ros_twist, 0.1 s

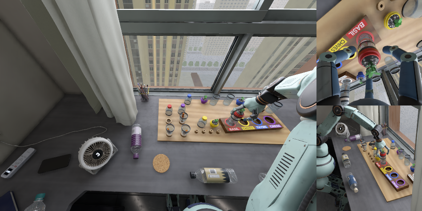R 477 -300 155, 20 8 -98, 85 48 21, 71, tips 0 -44 146, 38 22 147, -37 22 147. Base. Camera 55 212 691, 67 1 -74, 2 -100 0

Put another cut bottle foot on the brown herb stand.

twist: {linear: {x: 0.000, y: -0.005, z: 0.039}, angular: {x: 0.00, y: 0.00, z: 0.00}}
gripper: {position: 0.072}
thumb: {thumb_x: 0.000, thumb_y: 0.000, thumb_z: 0.000}
index: {index_x: 0.000, index_y: 0.000, index_z: 0.000}
middle: {middle_x: 0.000, middle_y: 0.000, middle_z: 0.000}
cmd_vel: {linear: {x: 0.000, y: 0.000}, angular: {z: 0.00}}
